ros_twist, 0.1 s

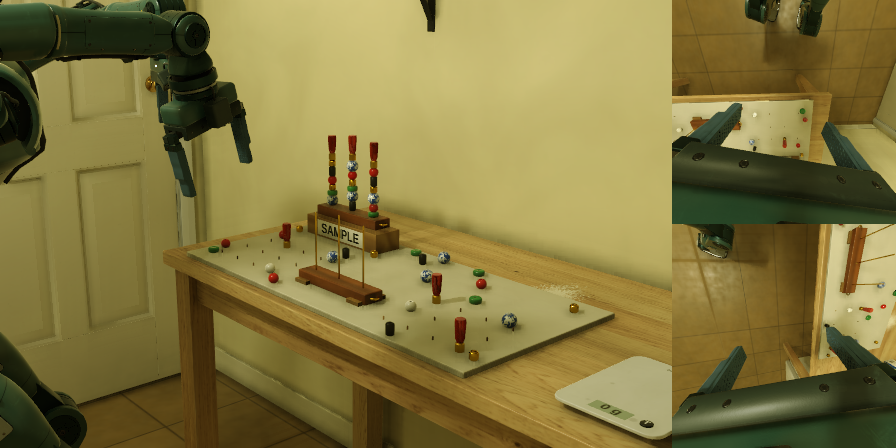R 361 -400 312, 24 10 -97, 87 43 26, 110. L 413 60 320, 0 0 -100, 0 100 0, 110. Base. Camera -25 -1671 590, 40 88 -26, 91 -42 -1

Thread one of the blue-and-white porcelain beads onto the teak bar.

right_twist: {linear: {x: -0.011, y: -0.012, z: -0.027}, angular: {x: 0.43, y: -0.04, z: -0.83}}
right_gripper: {position: 0.110}
left_twist: {linear: {x: 0.000, y: 0.000, z: 0.000}, angular: {x: 0.00, y: 0.00, z: 0.00}}
left_gripper: {position: 0.110}
cmd_vel: {linear: {x: 0.000, y: 0.000}, angular: {z: 0.00}}
